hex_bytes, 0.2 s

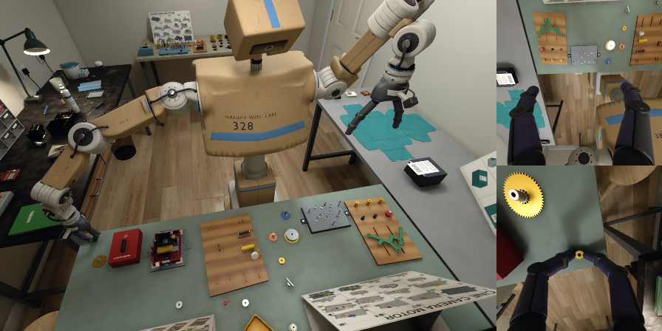R -636 872 454, 0 100 0, -99 0 11, 11, tips 0 -14 146, 0 14 146. L 358 410 556, 0 100 0, -98 0 -20, 126, tips 0 75 146, 0 -74 147. Base. Camera 888, -1 71 70, 100 1 0

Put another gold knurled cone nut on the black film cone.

8017FA7AD800800800FFF800800800800800800800800800800800800000800800800800800800800800800
